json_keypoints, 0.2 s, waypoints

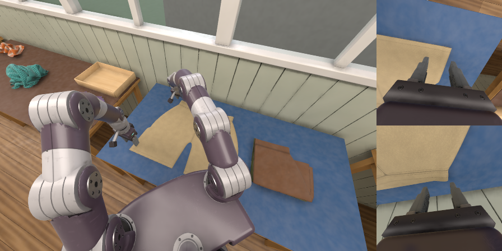R 653 -287 892, 25 -27 -93, 74 68 0, 52. L 462 93 902, -1 0 -100, 75 66 0, 52. Base. Head -25 56. Camera 9 -31 1589, 51 -24 -83, -42 -91 0
{"right": {"points": [623.0, -254.3, 1003.3, 626.5, -311.2, 891.7, 679.9, -262.3, 891.9]}, "left": {"points": [463.2, 93.2, 1022.2, 489.3, 117.1, 902.0, 435.6, 69.5, 902.3]}, "base": [0.0, 0.0, 0.000], "head": [-0.435, 0.977]}

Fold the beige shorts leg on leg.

{"right": {"points": [629.1, -261.7, 986.7, 633.4, -318.9, 875.3, 686.5, -269.9, 875.6]}, "left": {"points": [464.6, 90.2, 1002.0, 491.1, 114.0, 881.9, 437.5, 66.4, 882.1]}, "base": [0.1, -0.1, 0.000]}
